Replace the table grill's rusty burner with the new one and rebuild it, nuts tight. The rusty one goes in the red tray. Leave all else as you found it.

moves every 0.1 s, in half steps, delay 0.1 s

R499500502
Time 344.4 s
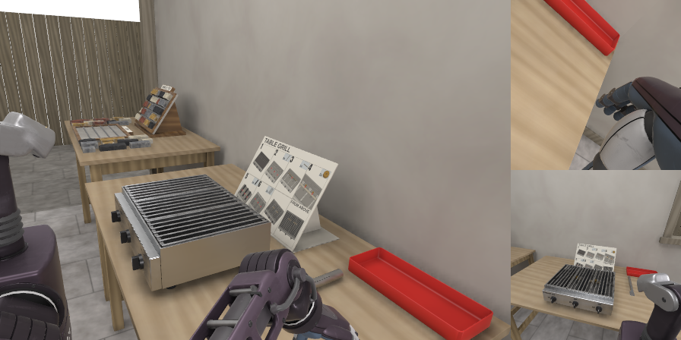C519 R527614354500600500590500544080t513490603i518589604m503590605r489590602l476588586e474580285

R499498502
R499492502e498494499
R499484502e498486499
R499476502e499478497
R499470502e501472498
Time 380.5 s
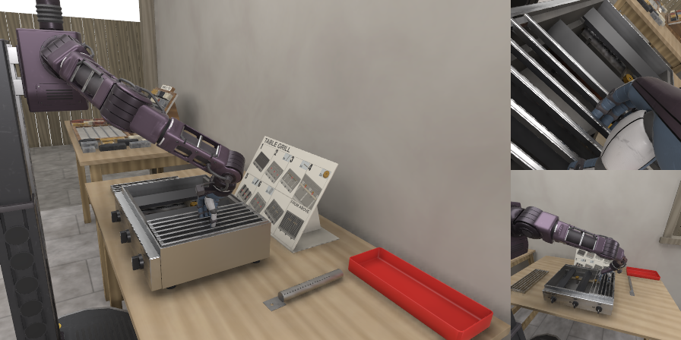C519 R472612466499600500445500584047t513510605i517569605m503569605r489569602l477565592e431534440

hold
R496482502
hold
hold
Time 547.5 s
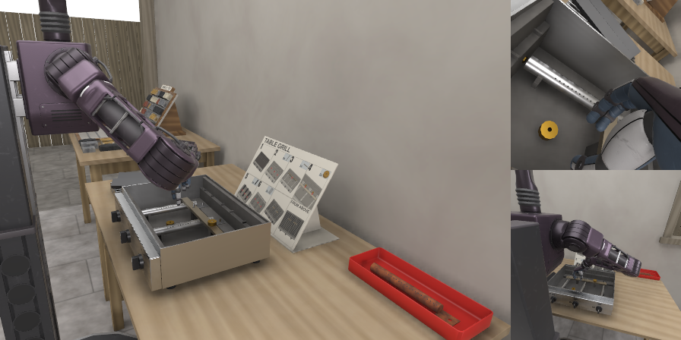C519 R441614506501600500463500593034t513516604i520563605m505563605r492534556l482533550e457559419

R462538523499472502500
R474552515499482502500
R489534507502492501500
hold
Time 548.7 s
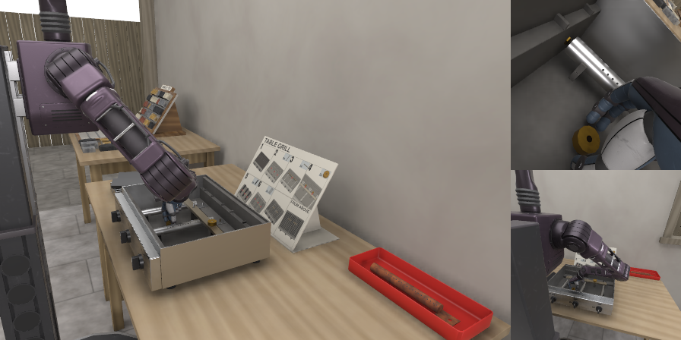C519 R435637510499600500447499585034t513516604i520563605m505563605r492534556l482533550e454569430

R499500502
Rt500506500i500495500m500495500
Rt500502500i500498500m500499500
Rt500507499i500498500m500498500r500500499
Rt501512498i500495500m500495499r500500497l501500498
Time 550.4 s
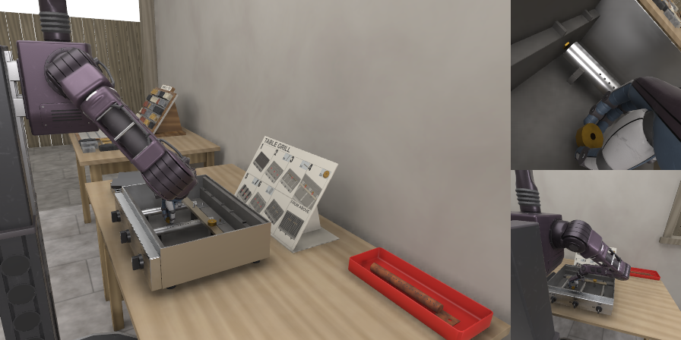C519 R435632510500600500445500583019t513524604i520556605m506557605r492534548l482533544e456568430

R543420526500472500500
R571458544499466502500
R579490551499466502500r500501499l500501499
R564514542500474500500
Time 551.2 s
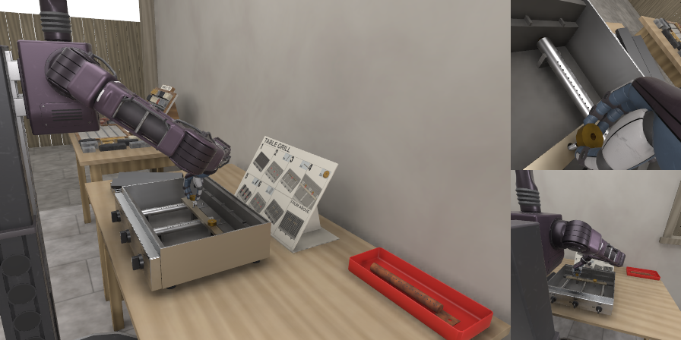C519 R453618520499600500421500561019t513525604i520556605m505557605r491535547l482535543e466559445

hold
R498508499504500498500
R499516497505500496500
R499514497
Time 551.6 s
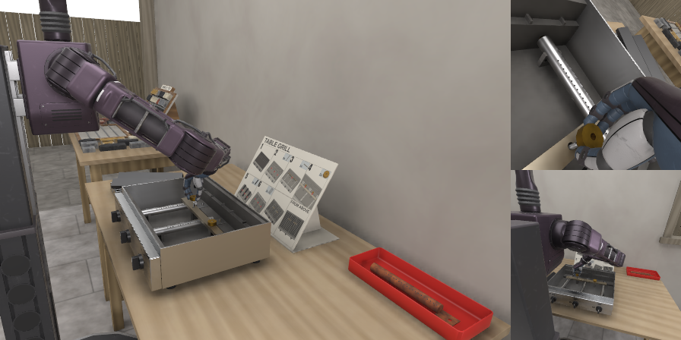C519 R453619520500600501421500561019t513525604i520556605m505557605r491535547l482535543e466560445

R498510499
R499508502
R498508503
hold
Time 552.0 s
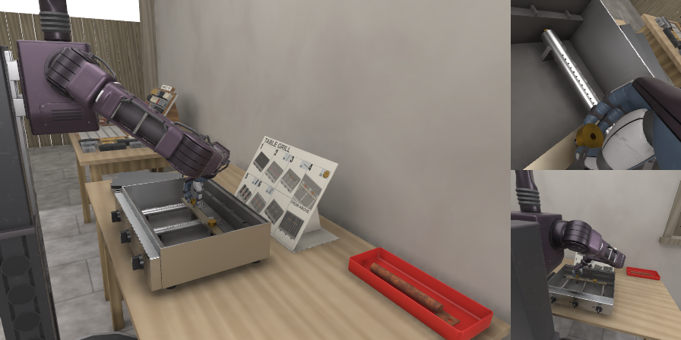C519 R454622520501600502421500562019t513525604i520556605m505557605r491535547l482535543e465561444

R497502501
hold
hold
hold
R499504502502500501500
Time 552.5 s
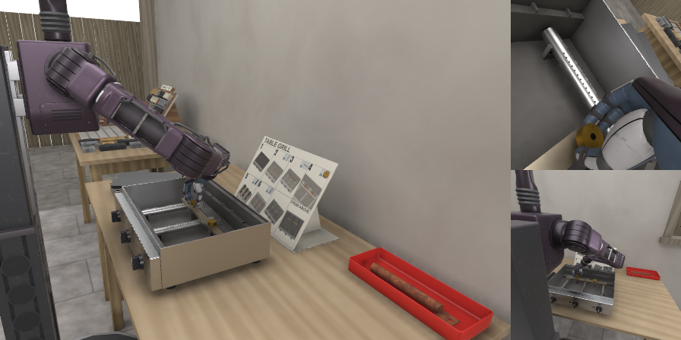C519 R453623520501600502421500562019t513525604i520556605m505557605r491535547l482535543e465561445

R499510502502506501500
R497508501499530502500
R499502502494558501500
R499502502496574502500
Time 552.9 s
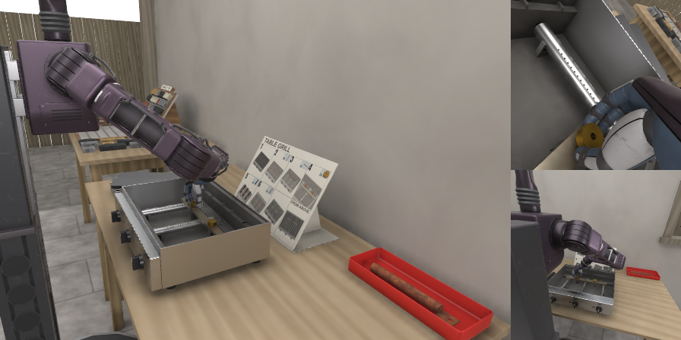C519 R453624520501600502430499572019t513525604i520556605m505557605r491535547l482535543e464562443

R499502502499572502500t501511497i499495499m500494498
R499502502502548501500t500504499i500498499m500498499
R501502503500520500500t500499500i500501500m500501500
Rt500497500i500503500m500503500
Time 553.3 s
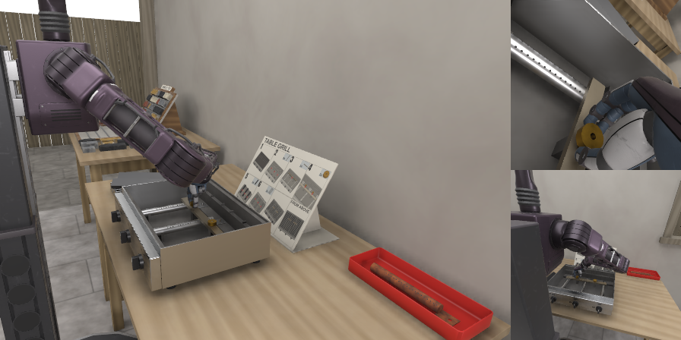C519 R453624520500600501464499593020t513524604i521556605m505557605r491535547l482535543e461563436

Rt500495500i500505500m500505500
R499500502t500485500i500514500m500513500r500500503l500499503
Rt500487500i499512500m500511500r500499503
Rt500491500i499507500m500507500r500499506l501498505
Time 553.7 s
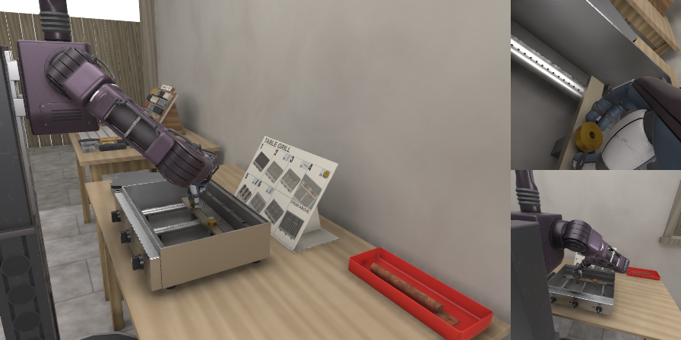C519 R454624520500600500465500594039t513514604i521566605m505566605r491535549l482534544e461564436

Rl500500503
Rr500499504
R495500504r500500502l500500501
R489502517l500500501
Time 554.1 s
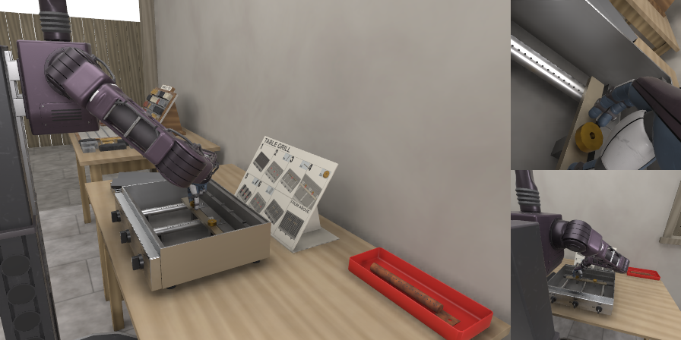C519 R454624520500600500465500594049t513509604i520570605m505570605r492534554l482534548e461564436

R484502530r500500501
R477500526l500500501
R473500514
R473500514
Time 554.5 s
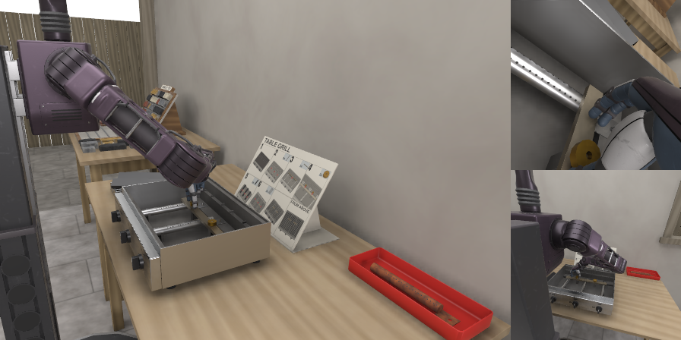C519 R451624524500600500465500594053t512504604i520570605m505570605r492534555l482534549e461565439

R476498523t501507500
R488498530t501509500
R502500532t499511500
R516498527t496512500
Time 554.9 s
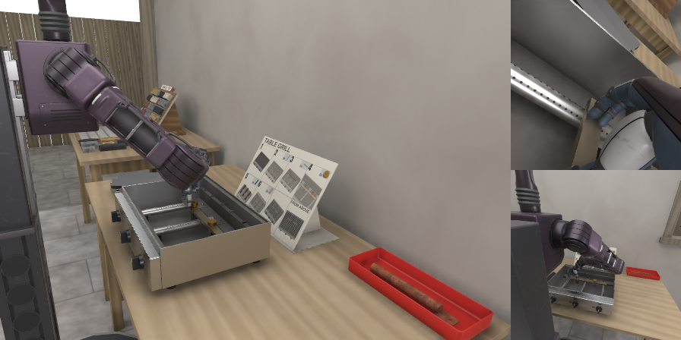C519 R447625528500600500465500594053t518504604i520570605m505570605r492534555l482534549e460567442

R529498518t493509500
R535500505t491504500
R532502489t491499500
R521502478t493495500
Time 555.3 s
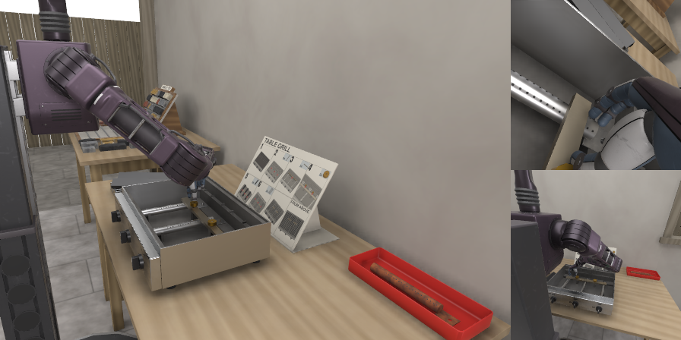C519 R451624531500600500465500594038t514519604i520570605m505570605r492534555l482534549e461567446

R509502470t496491500
R493502470t499489501
R483502475t502489501e500494477
R472500485t505490501
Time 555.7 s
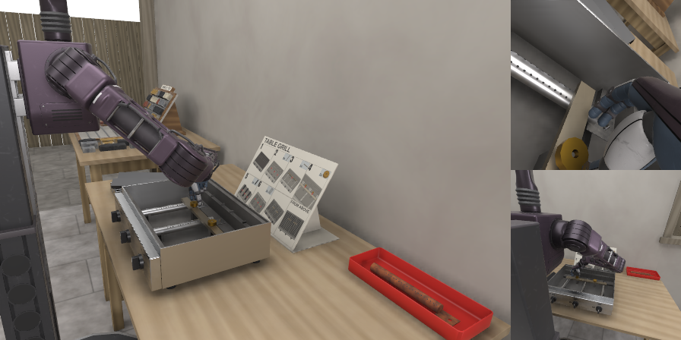C519 R453624526500600500464500593045t505512604i520570605m505570605r492534555l482534549e461565441

R467500496t508494501
R470500510t510499501
R475500522t510504501
R487500529t508508500
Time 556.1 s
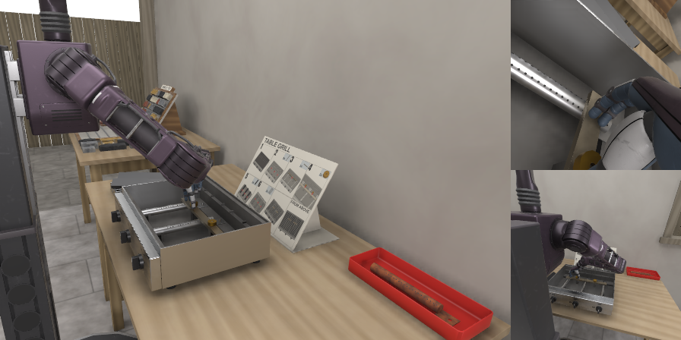C519 R448625526500600500464500593059t510499604i520570605m505570605r492534555l482534549e461566440

R502498532t504511500
R516498527t500512500
R527498517t496511500
R531500503
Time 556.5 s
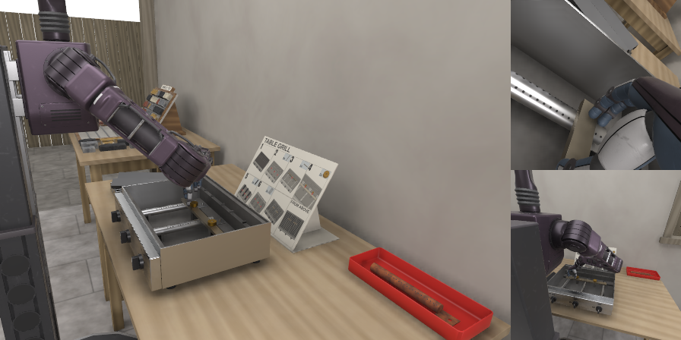C519 R448624531500600500465500594048t523509604i520570605m505570605r492534555l482534549e461567445

R532502489t492502500
R524502477t490496501
R514504469t488490501
R498506466t490485501
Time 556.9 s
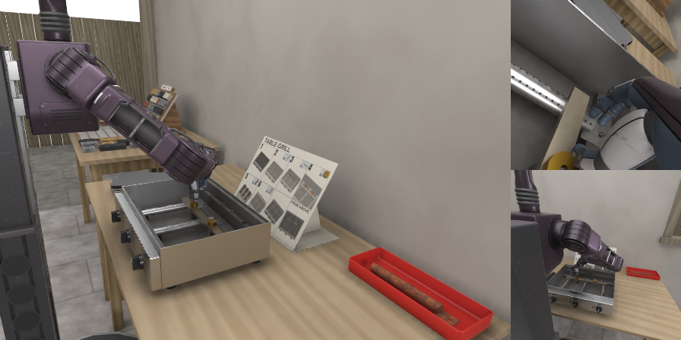C519 R453624529500600501465499594033t515524603i520570605m505570605r492534555l482534549e462565444

R484506469t495481501
R472504480t501482501
R465500495t506488501
R468500511t509494501
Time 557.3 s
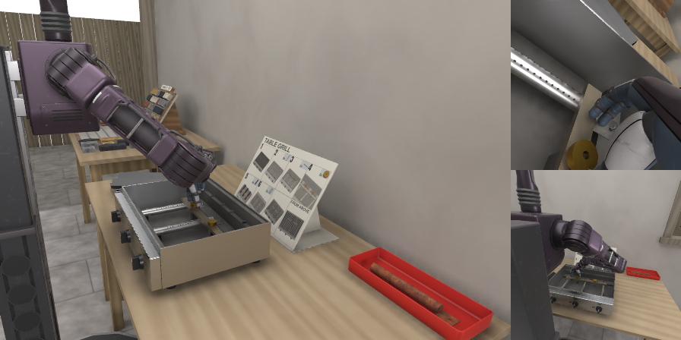C519 R451625525500600500465500593053t503504603i520570605m505570605r492534555l482534549e461565440

R476500523t509500501
R489500529t507504501
R503500530t504508501
R516498527t500511500
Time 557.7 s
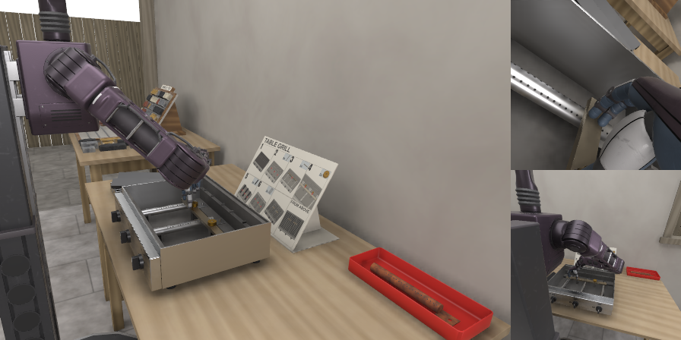C519 R447625528500600500465500594060t517497604i520570605m505570605r492534555l482534549e460567442

R526498519t495513500
R534498507t490513500
R536500494t487509500
R530502478t485502500
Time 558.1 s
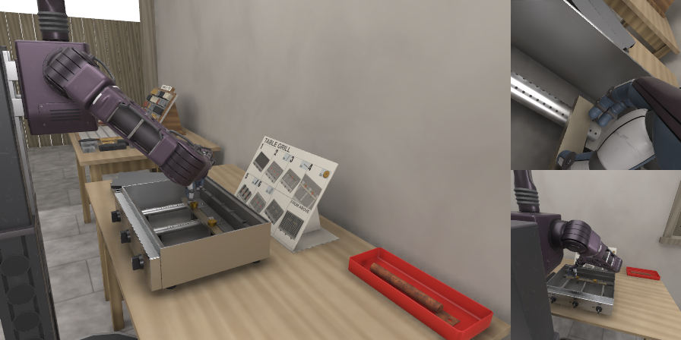C519 R450624531500600500465500594041t524516603i520570605m505570605r492534555l482534549e461567445

R516506470t486493501
R499506467t489488501
R485504467t495484501
R482502472t501485501
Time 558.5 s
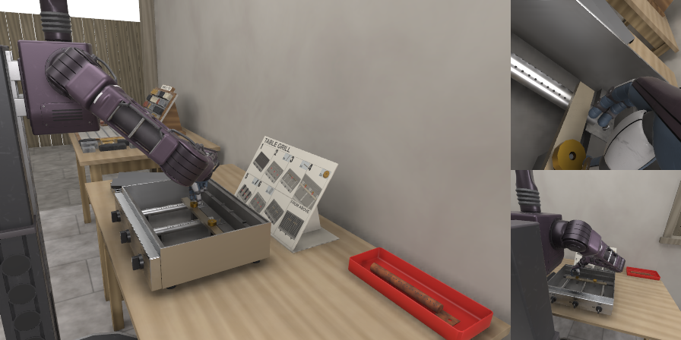C519 R453624526500600500465500594040t504517603i520570605m505570605r492534555l482534549e461565442

R482502480t506489501
R488500488t508494501
Rt506501500
R500500500t504504500
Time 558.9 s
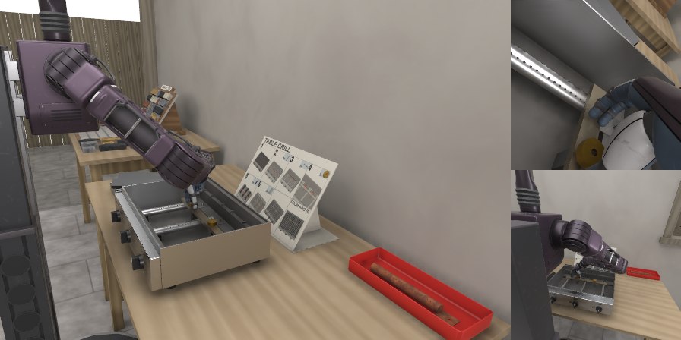C519 R451625522500600500465500594053t510504604i520570605m505570605r492534555l482534549e461565437

Rt502505500
hold
R500500504
R505500510
R499500513
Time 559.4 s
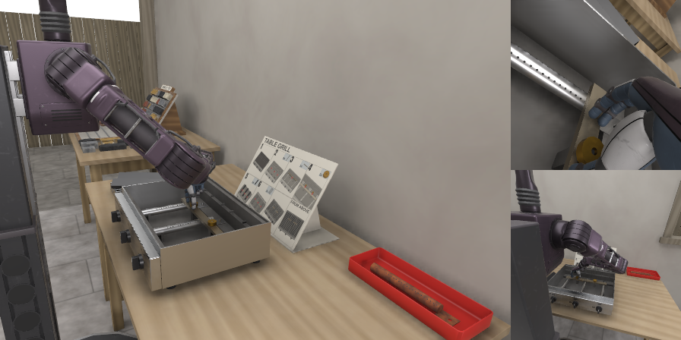C519 R451625522500600500465500594049t512508604i520570605m505570605r492534555l482534549e461565438

R484500511
R474500512
R472500518t500504500
R480500528t500506500
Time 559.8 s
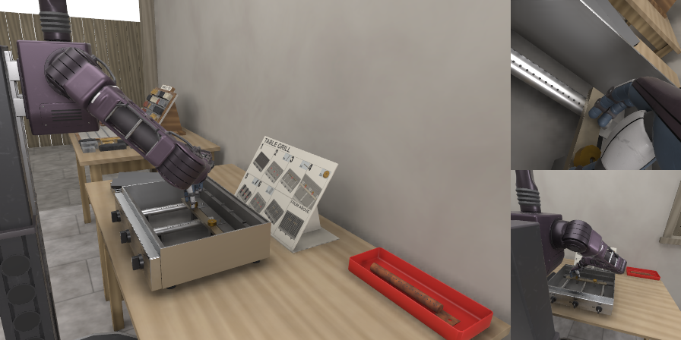C519 R449625524500600500465500594053t512504604i520570605m505570605r492534555l482534549e460566439

R495500535t500509500
R511500532t498510500
R525500525t495510500
R533500511t492506500
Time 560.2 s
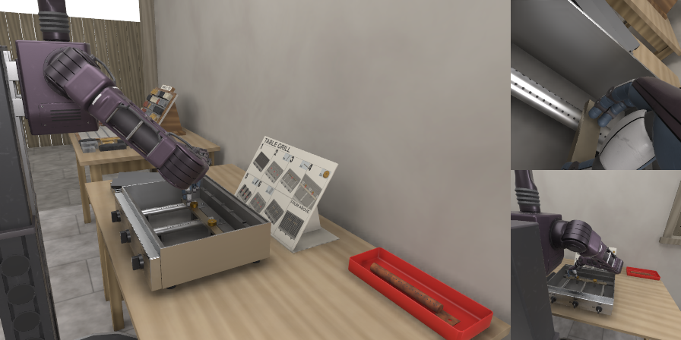C519 R447625530500600500465500594049t519508604i520570605m505570605r492534555l482534549e460568444

R534502495t491500500
R528502482t492496500
R516502470t495493500
R501500468t498491501
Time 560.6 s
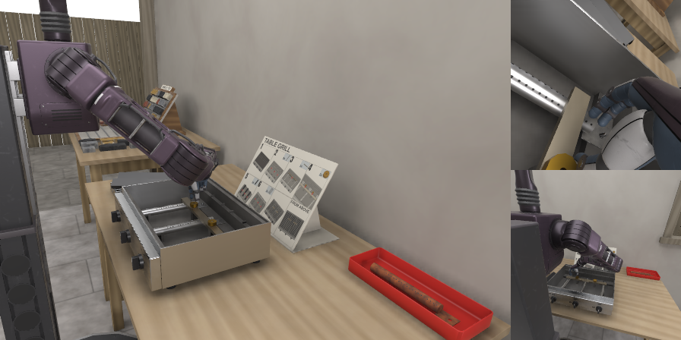C519 R453625530500600500465500594039t511518604i520570605m505570605r492534555l482534549e461566445

R486500473t500492501e501492472
R474500481t503493501
R468500492t505496500
R466500505t507499500
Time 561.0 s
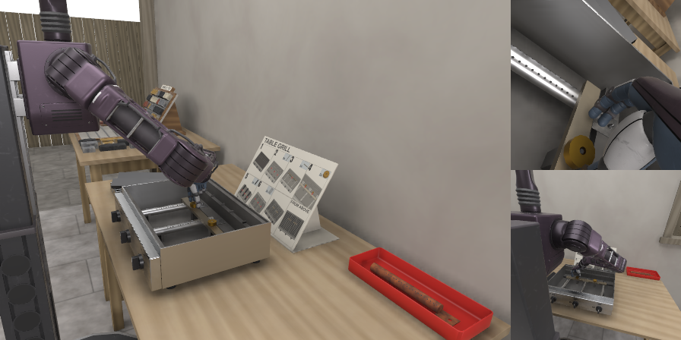C519 R452625524500600500465500594050t506507604i520570605m505570605r492534555l482534549e461565439

R471500520t506502500
R482500529t503504500i500497500m500498500l501499501
R498500534t500510500i500494500m500495499r500500498l501500499
R513500532t499517500i500492500m500493499l501500498
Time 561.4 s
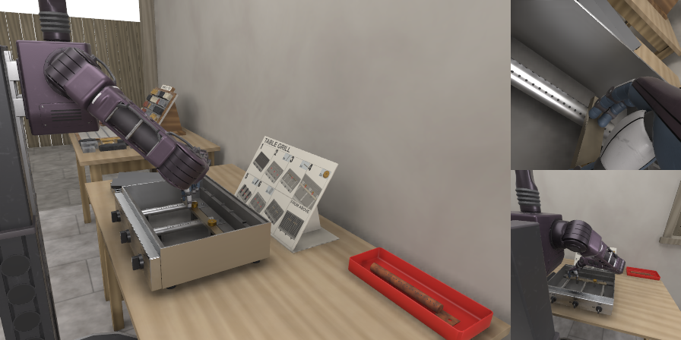C519 R447625527500600500465500594054t514502604i520569605m505569605r492534555l482533549e460567442

R526500526t497519499m500495499r500500497
R535500512t494500500i500505500m500505501r500500502l500500501
R533500497t495492500r500500502
R525500483t497489500i500508500
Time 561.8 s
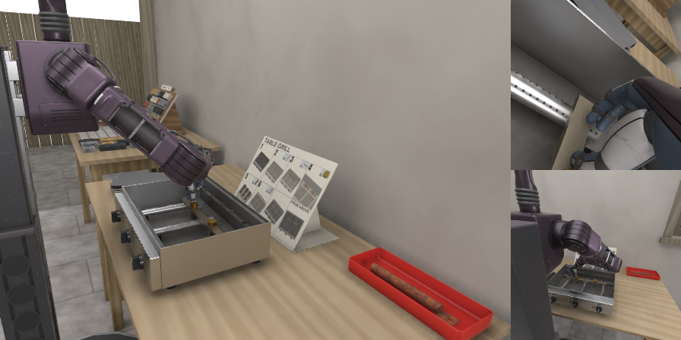C519 R450625531500600500465500594032t514518604i520563605m505564604r492534553l482533548e461567446

R513502471t499489500i500503500
R499502467t501489500l500499501
R484500469
R479500477t503496500
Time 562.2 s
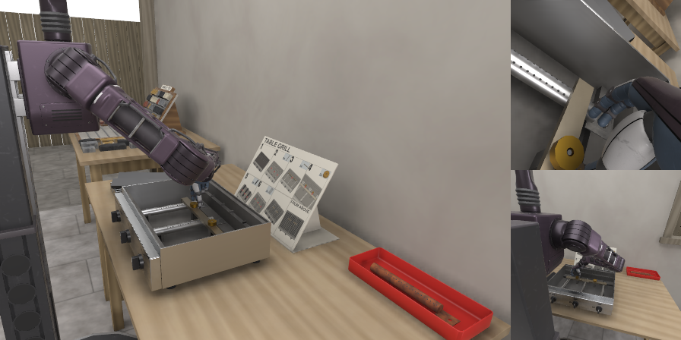C519 R454625527500600500465500593050t509507604i520570605m505569605r492534555l482533550e462565442

R481500481t503499500
R487500487t501503500i500499500
Rt500504500
Rt500504500
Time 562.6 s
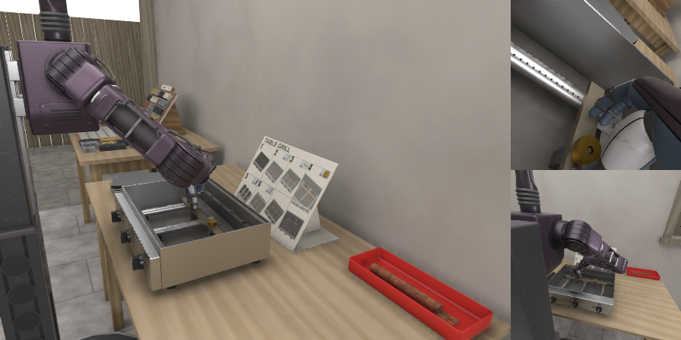C519 R452625523500600501465500594054t513505604i520570605m504572605r492534555l482532550e461565437

Rm502497500
Rm502496500
hold
R498500503m503495499
R497500508
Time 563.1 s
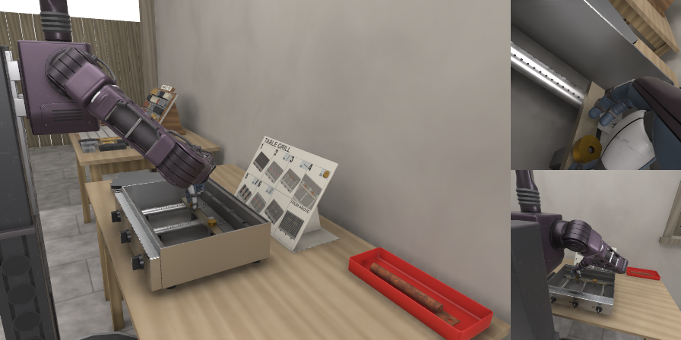C519 R451625523500600501465499594050t513508604i520570605m503572606r492534555l482532550e461565437

R486500508m503495499
R471500508
R466500517m501499500
R476500527t500503500m499502500
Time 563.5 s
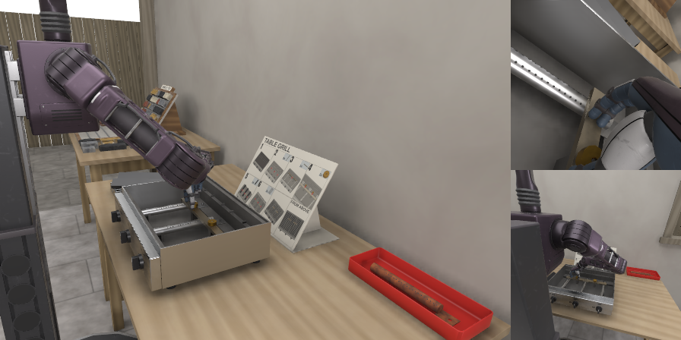C519 R448625524500600500465500594050t512506604i520569605m507567605r492534555l482532550e460566439

R491500534t500504500
R504500535
R520500529t497504500
R533500518
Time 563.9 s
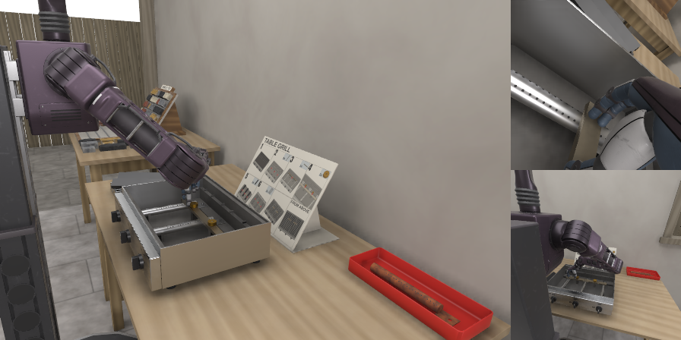C519 R447625530500600500465500594047t517509604i520569605m506569605r492534555l482532550e460568444

R538500503t494501500
R536502487t493497500
R526502474t493494500
R510502464t496492500
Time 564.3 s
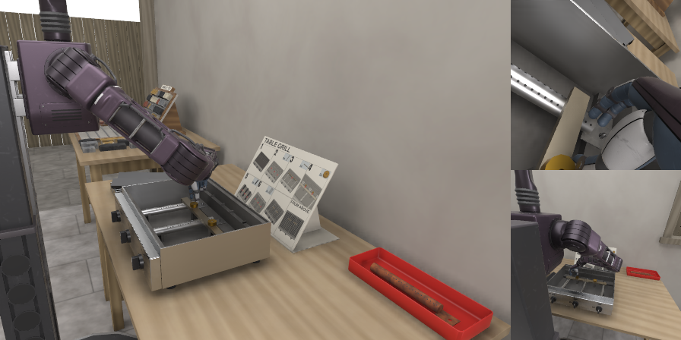C519 R453625530500600500465500594040t511516604i520569605m505569605r492534555l482532550e461566445

R493500465t499491501m500501501
R480498471t501494500
R476500478t503496500
R483500485t504500500
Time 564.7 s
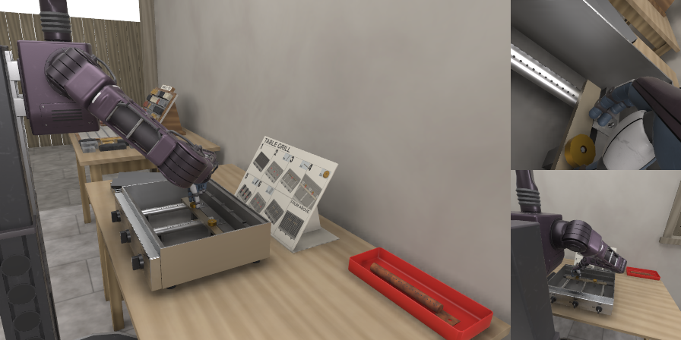C519 R452625524500600500465500594051t509507604i519570605m506570605r492534555l482532550e461565439

R490500494t503502500
Rm501497499
Rt501502500
R492500497m502496499
hold
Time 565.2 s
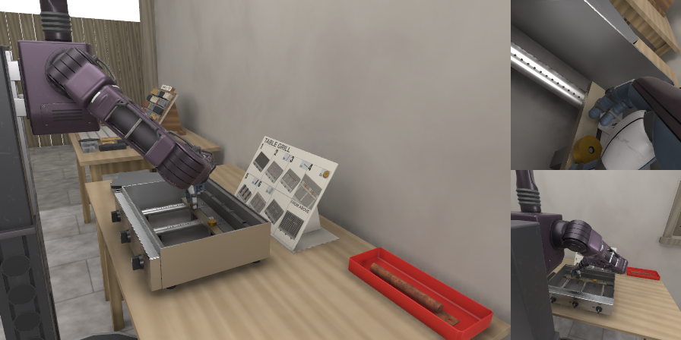C519 R451625523500600500465500594050t512508604i520570605m503572605r492534555l482532550e460565437

R499500494m503495499
R507500488t501501500
R511500486500492500500m503494499
R508500491500482500500m501498500
R503500499500480500500m500501501
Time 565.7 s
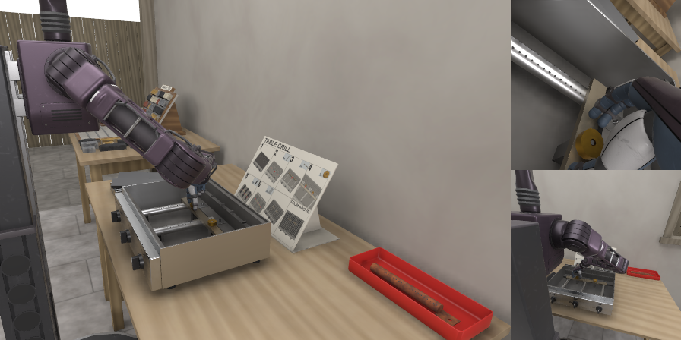C519 R453625521500600500463500593047t513509604i520570605m506568604r492534555l482532550e461564436

R500500504500488500500m499502501
Rt499500500
Rm500502500
Rm500502500
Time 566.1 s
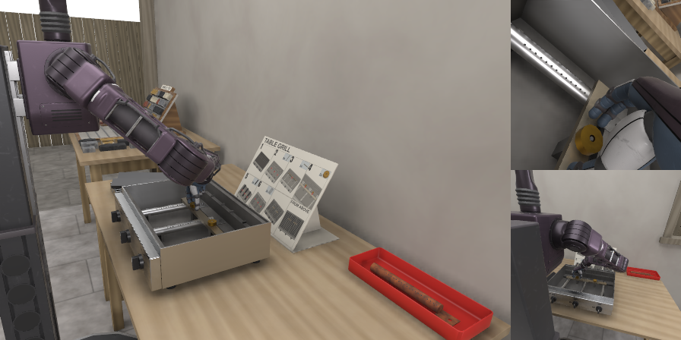C519 R453625521500600501455499589047t513509604i520570605m505569605r492534555l482532550e462563437

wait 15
Rt499499500
hold
hold
hold
hold
hold
hold
Rt501500501m500500501
hold
hold
hold
Rt500501499
hold
hold
hold
Rm500500499
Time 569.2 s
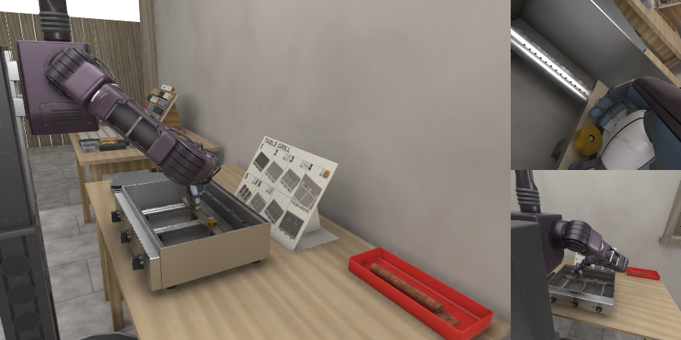C519 R453625521500600501455499589048t513509604i520570605m505570605r492534555l482532550e462563437

hold
R497500501
hold
Rt500499500
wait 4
R499500502500518500500
R499500502498550499500
R497500501498574499500
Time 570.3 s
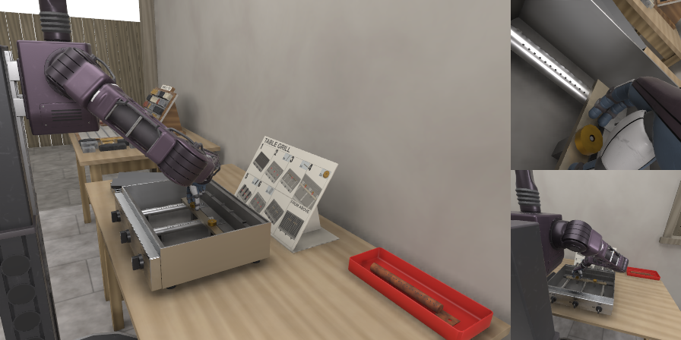C519 R453625521500600500459500591048t512509604i520570605m505570605r492534555l482532550e461564437

R496500500500584500500
R497500501500590500500
R499500502500602500500
R499500502501588498500
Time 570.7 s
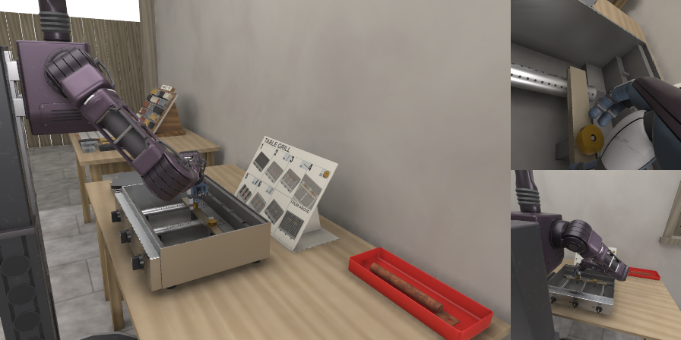C519 R453625520499600500513501599048t512509604i520570605m505570605r492534555l482532550e453572432

R499500502501548498500
R499500502499516497500
hold
hold
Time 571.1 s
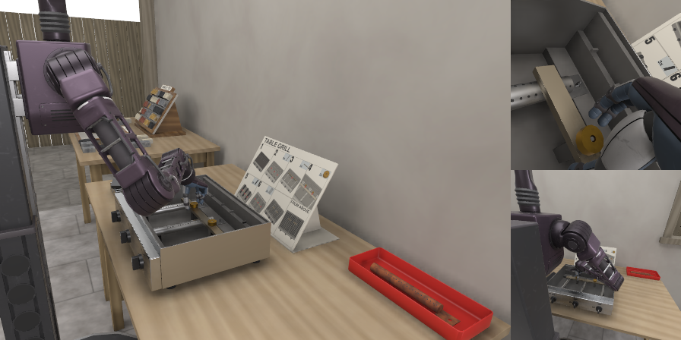C519 R453625520500600500552500586048t512509604i520570605m505570605r492534555l482532550e443580433

hold
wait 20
Rt500505500i500495500m500495500
hold
Rt500505500i500495500
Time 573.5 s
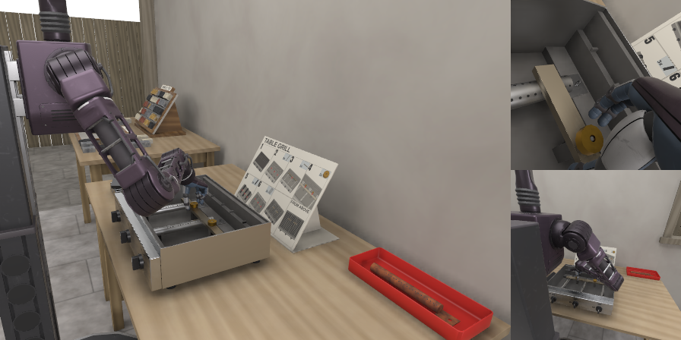C519 R453625520500600500552500586047t513509604i520569605m505569605r492534555l482532550e443580433

Ri500499500m500499500
Rt501512498i500495499m500495499r500500499l500501498
Rt500505500i500497500m500498500r500501500l500500499
Rt501515497i500492499m500492498r500500498l501500498
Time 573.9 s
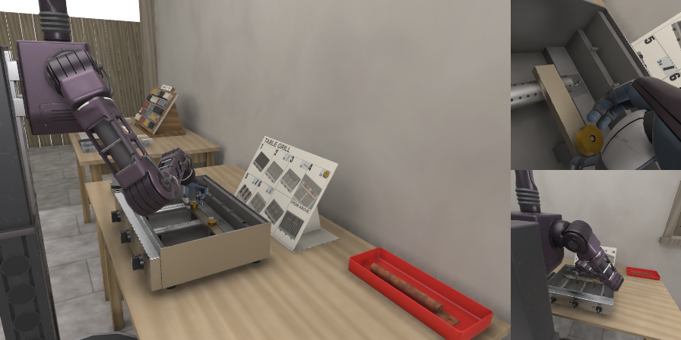C519 R453625520500600500552500586035t513516604i520564605m505564605r492534555l482533550e443580433

Rt499495501i500502501m500501501r500500501l501500501
R499500502500478500500
R499500502500440500500t499492501
R499500502500410500500t500496500i500501500
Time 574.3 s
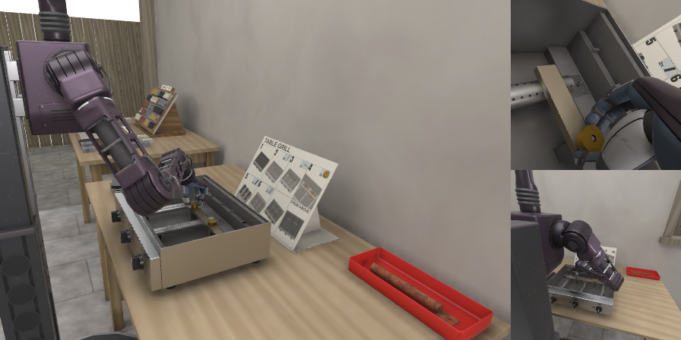C519 R453625520500600500547500588031t513518604i520562605m505562605r492534555l482533550e444579432

R500500500500398500500t500499500
R497500501499398502500
R494500499499398502500
R488500497501416503500i504498499
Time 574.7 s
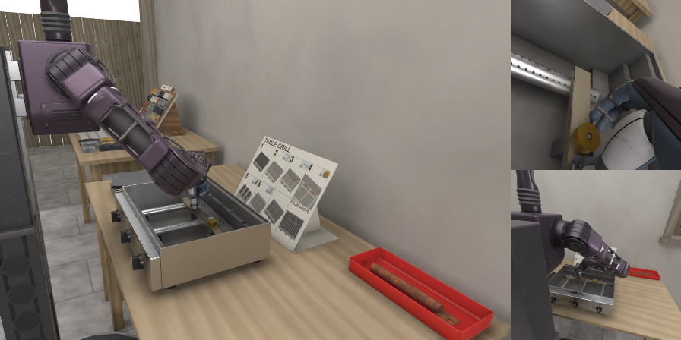C519 R454625521501600500483501599038t513515604i516569606m505563605r492534556l482533550e459566434

R482498496500454504500t500511500i505491500m500489500
R476498492500482504500
Rm501494500
Rt500499500i501491500m500498500
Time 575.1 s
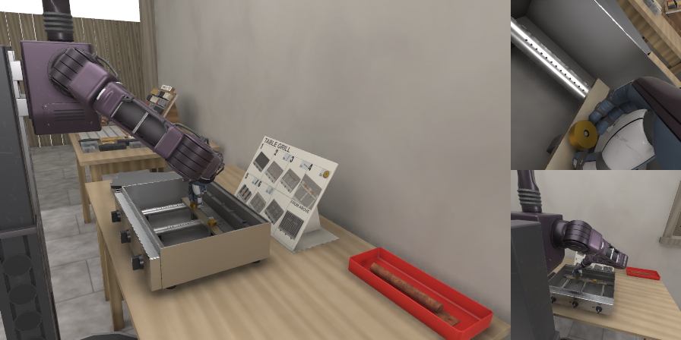C519 R454625521500600500449500586025t512522605i519563606m505556606r492534556l482533550e464560439

Rt503510497i500495499m500494497r500500499l500500499
Rt505521492i499492497m500488494r500500497l500500498
Rt505529488i499491496m500486493
Rl501500498
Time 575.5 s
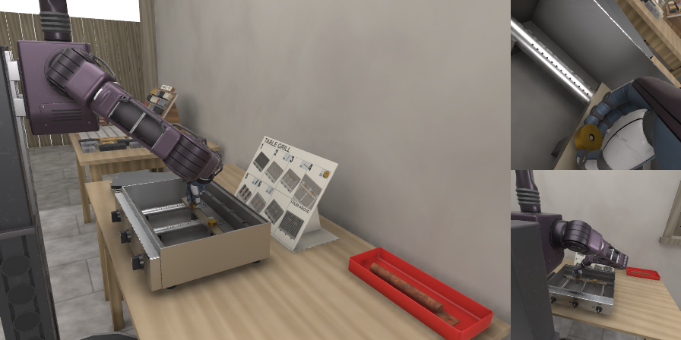C519 R453625520500600500448500586019t511523604i520556605m505554605r492534555l482533549e464561439

R494500501500514500500t504527489i499490497m499485494r500500498l501500498
R494500501500538500500r500500498
R494500501500558500500r500500498l500500498
R494500501500566500500t505527489r500500498l500500498
